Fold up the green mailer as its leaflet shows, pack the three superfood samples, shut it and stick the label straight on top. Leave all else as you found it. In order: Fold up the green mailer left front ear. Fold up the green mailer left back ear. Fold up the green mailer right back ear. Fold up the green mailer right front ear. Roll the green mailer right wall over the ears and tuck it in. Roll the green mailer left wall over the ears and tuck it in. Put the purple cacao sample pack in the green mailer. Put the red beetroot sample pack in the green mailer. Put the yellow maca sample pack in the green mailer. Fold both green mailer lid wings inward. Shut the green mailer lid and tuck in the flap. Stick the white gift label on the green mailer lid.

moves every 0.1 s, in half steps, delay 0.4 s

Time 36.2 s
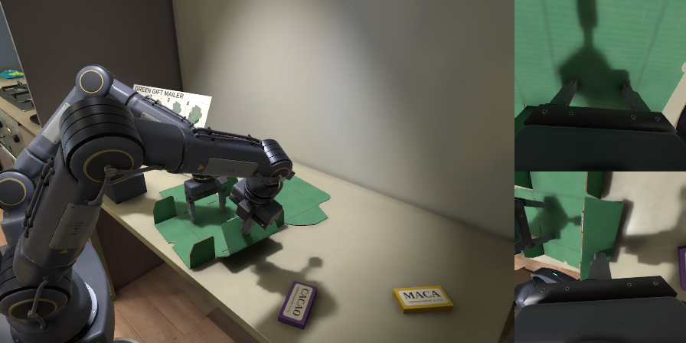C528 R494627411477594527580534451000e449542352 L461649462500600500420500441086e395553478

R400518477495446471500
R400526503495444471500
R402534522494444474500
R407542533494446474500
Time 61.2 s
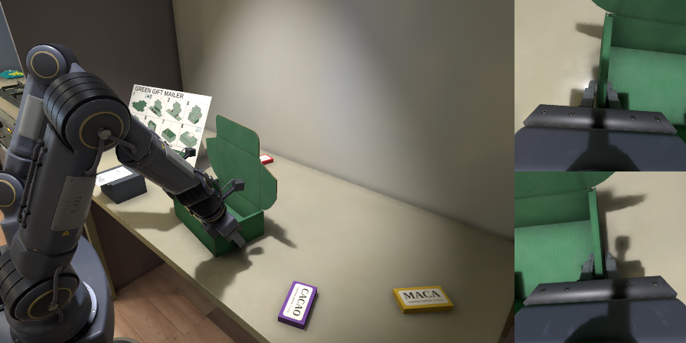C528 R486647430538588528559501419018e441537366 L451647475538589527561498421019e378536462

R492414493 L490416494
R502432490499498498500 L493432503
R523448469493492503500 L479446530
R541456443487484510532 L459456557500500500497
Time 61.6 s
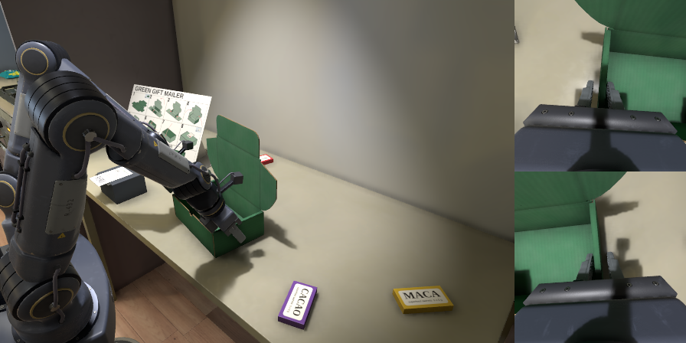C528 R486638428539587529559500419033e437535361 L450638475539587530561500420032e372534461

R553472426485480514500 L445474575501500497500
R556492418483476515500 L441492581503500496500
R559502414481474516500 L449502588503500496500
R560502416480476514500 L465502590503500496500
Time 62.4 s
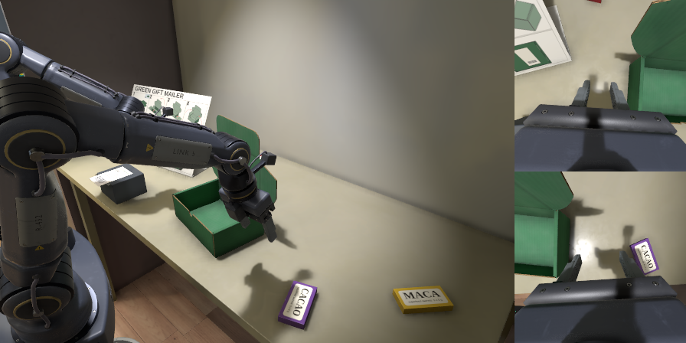C528 R503622403520596519576497436072e434535347 L435622500542585531560499420038e344531471

R541544438482478513500 L579498560505500496497
R526570461485482510500 L579498560503500496500
R512572479491490504500 L583500562502502495497
R504554494 L582500561504500494500
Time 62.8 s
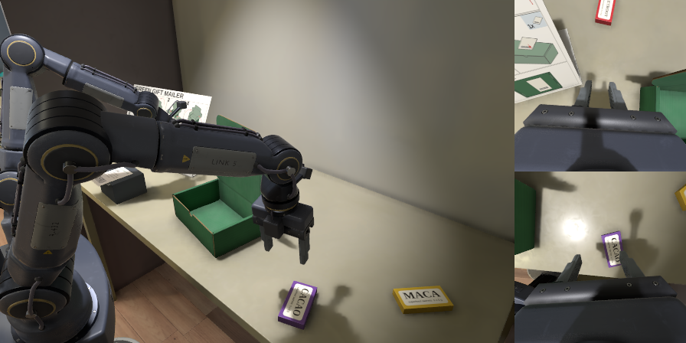C528 R517623384505600507587499451072e446541349 L448622516544583533560500420032e358534476

R497528499500500500500 L580498561505500496500
R496510500 L582498561505500496500
L582498561502500495500
L581498559502502495500
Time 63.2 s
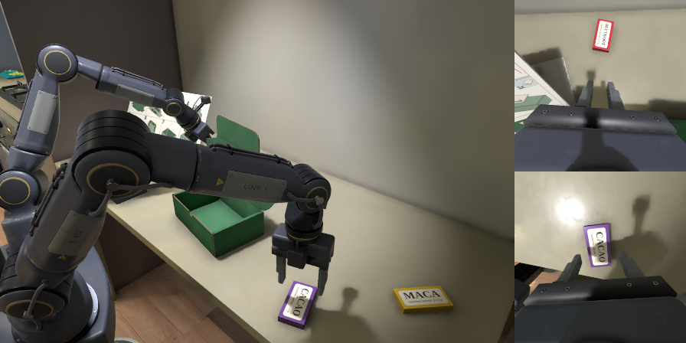C528 R521636378500600500591500459072e453546351 L464622528546582534560500420026e369539481

L582502561505502496500
L581510559505500496500
L564536545
L542562533
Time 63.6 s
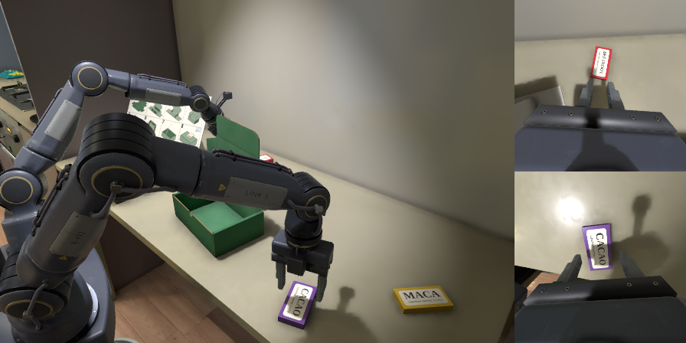C528 R521639378500600500591500459072e455547351 L485622543549580536559500419026e387555490

L523566516501500497500
L504552505
L497526499
hold
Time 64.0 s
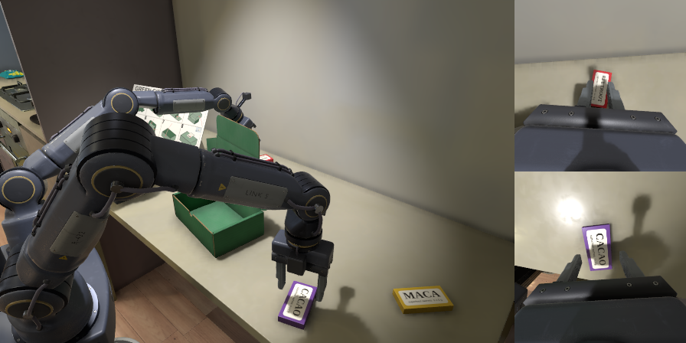C528 R521639378500600500591500459072e454547351 L498628553550578537559500419026e399571494

hold
hold
hold
hold
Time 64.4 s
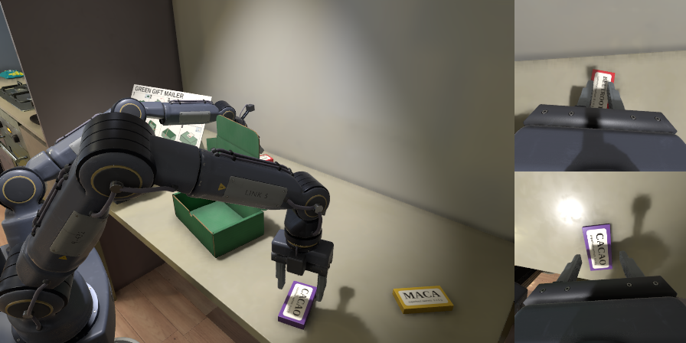C528 R521639378500600500591500459072e454547351 L500637555551578537559500419026e402579495

R498498501 L496498500
hold
R496498502
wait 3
R495512503500496500497
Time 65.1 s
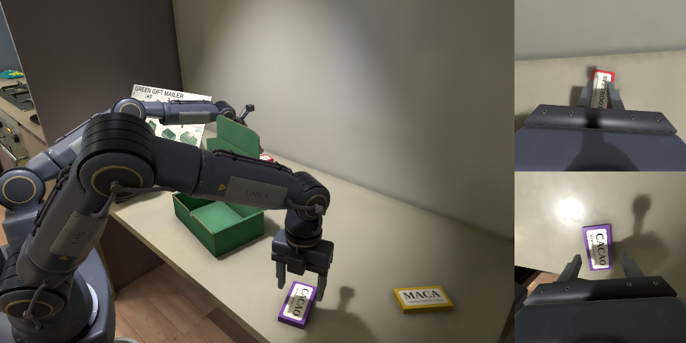C528 R521639378500600500591500459072e455547351 L500637555551578537559500419026e402579495

R491528504500494500500
R492534502500496500500
R496532500499498498500
R498526501499498498497
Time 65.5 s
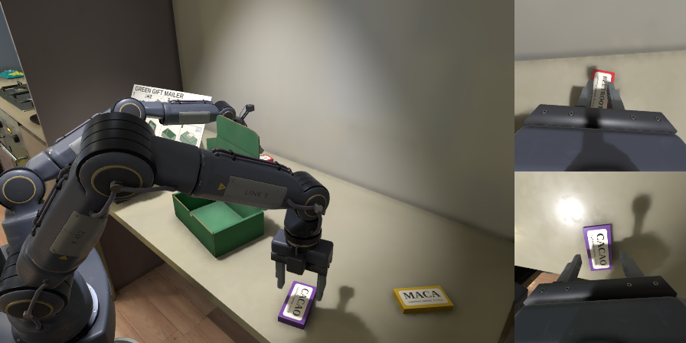C528 R521639379500600500591500459072e454547351 L500637555551578537559500419026e402579495

R498518501
R499512498500500500497
R497508499
R497502499500500500497
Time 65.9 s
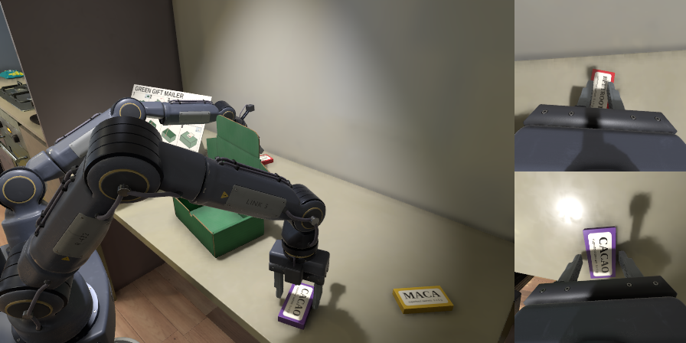C528 R520647379500600500593500462066e457549352 L500637555551578537559500419026e402579495

hold
R498498501500500500497
hold
R498498501500500500497
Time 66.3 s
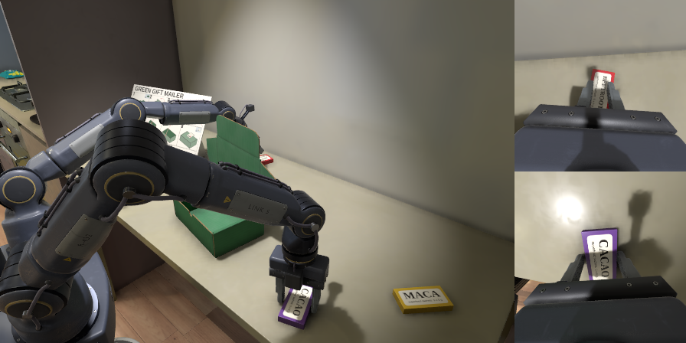C528 R520649379500600500593500463060e458550352 L500637555551578537559500419026e402579495

hold
R497498499500500500497
hold
R497494499 L497502499
